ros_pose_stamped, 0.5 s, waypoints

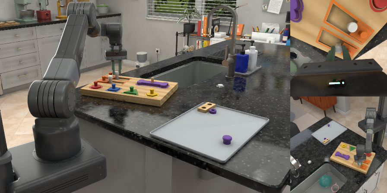R 596 490 70, 0 0 -100, -91 42 0, 22. Base. Camera -248 -881 531, 56 75 -35, 80 -60 -1
pose: {position: {x: 0.5964, y: 0.4897, z: 0.0699}, orientation: {x: -0.537, y: 0.844, z: 0.002, w: 0.000}}
gripper: {position: 0.0223}
base: {forward: 0.0000, left: 0.0000, turn_left: 0.000}

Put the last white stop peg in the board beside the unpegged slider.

pose: {position: {x: 0.5971, y: 0.4901, z: 0.0673}, orientation: {x: -0.537, y: 0.844, z: 0.002, w: 0.000}}
gripper: {position: 0.0333}
base: {forward: 0.0000, left: 0.0001, turn_left: 0.000}
